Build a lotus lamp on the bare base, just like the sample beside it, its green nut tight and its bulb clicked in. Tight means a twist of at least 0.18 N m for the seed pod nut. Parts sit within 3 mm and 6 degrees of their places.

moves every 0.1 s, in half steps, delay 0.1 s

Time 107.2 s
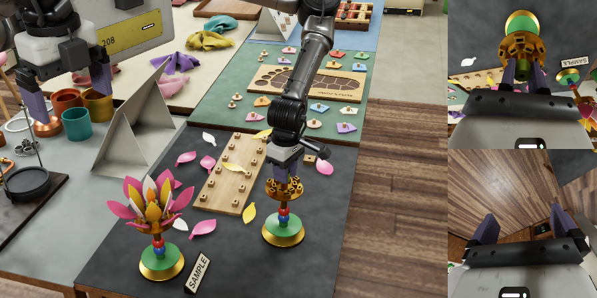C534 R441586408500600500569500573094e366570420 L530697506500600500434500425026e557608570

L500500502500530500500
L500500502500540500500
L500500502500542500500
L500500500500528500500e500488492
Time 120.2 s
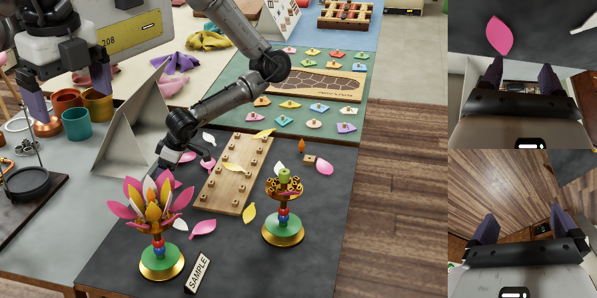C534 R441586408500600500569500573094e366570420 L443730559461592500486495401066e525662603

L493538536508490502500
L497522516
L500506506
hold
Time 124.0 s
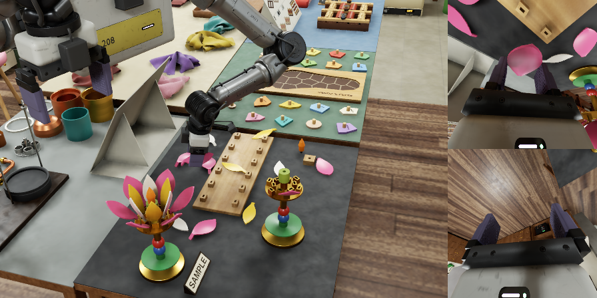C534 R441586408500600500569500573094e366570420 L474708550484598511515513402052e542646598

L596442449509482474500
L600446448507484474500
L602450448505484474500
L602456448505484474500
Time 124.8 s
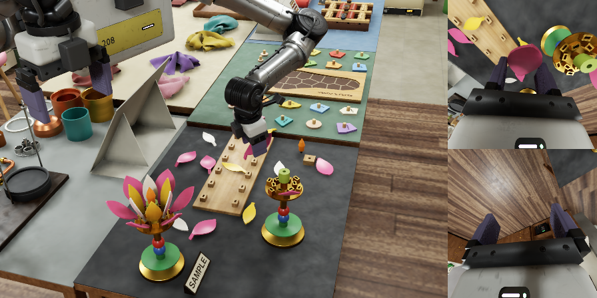C534 R441586408500600500569500573094e366570420 L518687527518596520544510411052e553629586

L602486446501486474500e509470466
L588500453499488480500
L569514462498492486500
L541530477
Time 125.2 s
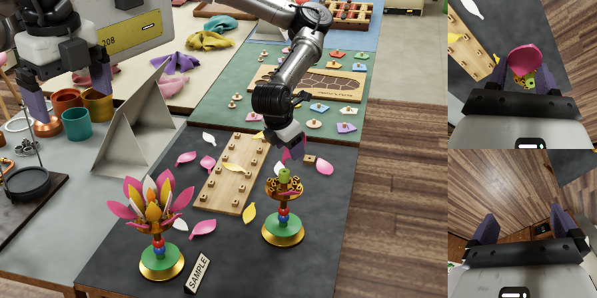C534 R441586408500600500569500573094e366570420 L539685516532592523554502416052e554624579

L518538491
L504528498
hold
hold
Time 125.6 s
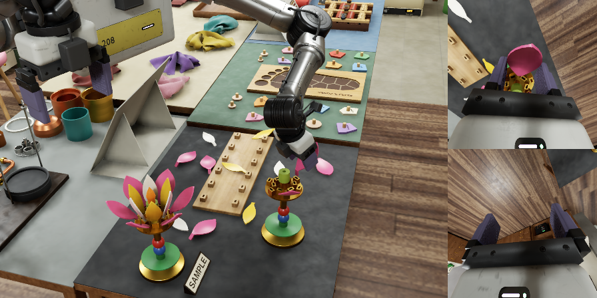C534 R441586408500600500569500573094e366570420 L543691514533591523554501416052e553626578

hold
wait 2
L498502500
L498502500500500498500
L498506500
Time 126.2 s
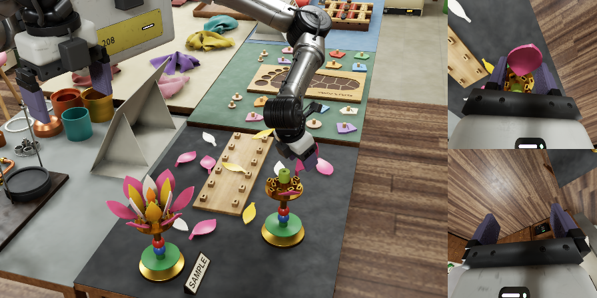C534 R441586408500600500569500573094e366570420 L543691514534591523554501416052e553627578

L498510500
L500512500
L500510500
L500510500
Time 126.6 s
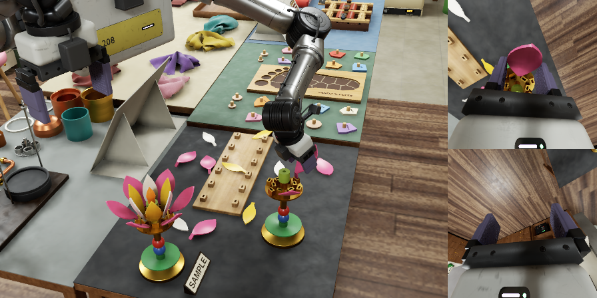C534 R441586408500600500569500573094e366570420 L543693514534591523554501416052e552628578

L500512500498498500500
L500512500
L500512500500500500500
L498508500
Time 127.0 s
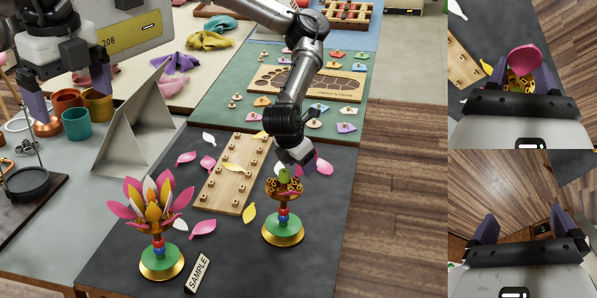C534 R441586408500600500569500573094e366570420 L543696514534591522555500417052e551629578

L498504500
hold
hold
L498502500500500500514
hold
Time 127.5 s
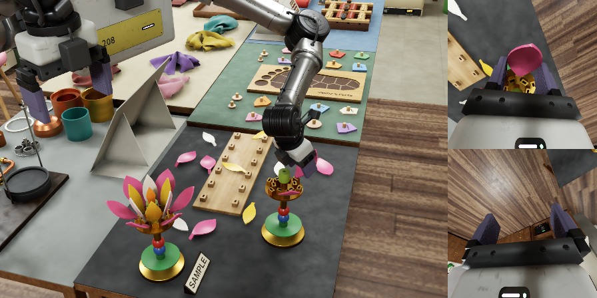C534 R441586408500600500569500573094e366570420 L543696514534591523555500416052e551629578

hold
hold
hold
hold
hold
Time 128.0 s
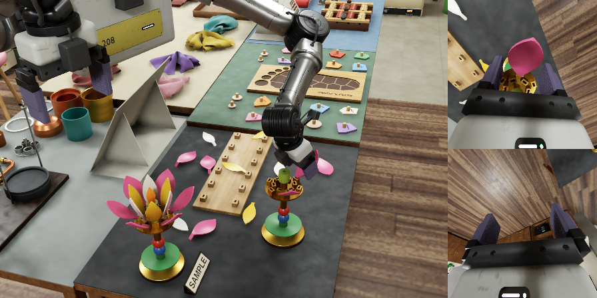C534 R441586408500600500569500573094e366570420 L542696514534591523555500416066e551629578

hold
L494476498
L490450502500498500500
L503434524502488502500
L518430553502474504500
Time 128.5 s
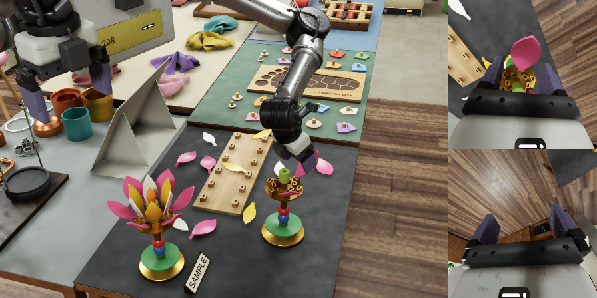C534 R441586408500600500569500573094e366570420 L542687516533591524558501419066e553626580

L533440583504464504500e525462575
L544458602506458504500
L550486612508456502500
L550512614508456502500
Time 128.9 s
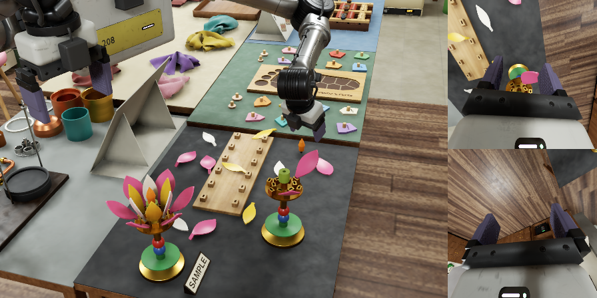C534 R441586408500600500569500573094e366570420 L550678537522591535579505439066e557619598

L548538608510456500500
L546556602510456498500
L543572592512458498500
L539582585514458498500
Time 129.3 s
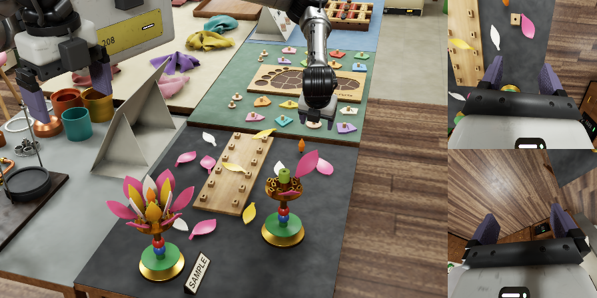C534 R441586408500600500569500573094e366570420 L560690559508588547595508469066e555620614

L533590575514458497500
L530598569514458495500
L526604561516460493500e485540481
L522606553516462493500
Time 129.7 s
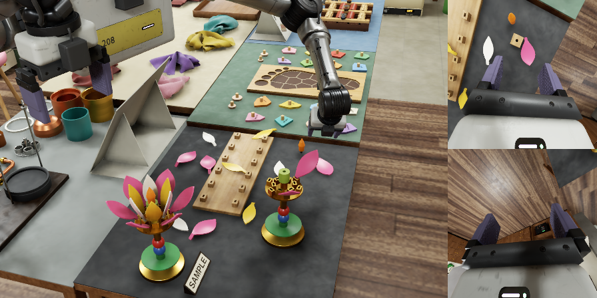C534 R441586408500600500569500573094e366570420 L567711575494582558600507501066e551628614

L519602539516466493500
L513598530514470493500
L507580518510480494500
L502558508504490496500
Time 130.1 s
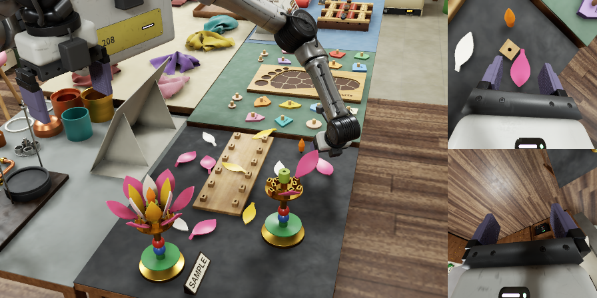C534 R441586408500600500569500573094e366570420 L570731583484575564597501524066e546640603

L502530500
hold
hold
hold
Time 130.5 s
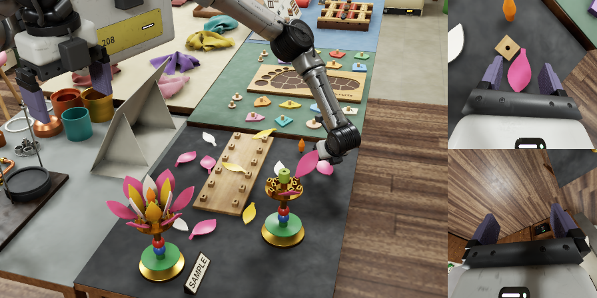C534 R441586408500600500569500573094e366570420 L570735583483575564597500525066e544643601

L498516498502502500500
L498532498
L498536496
L500528498
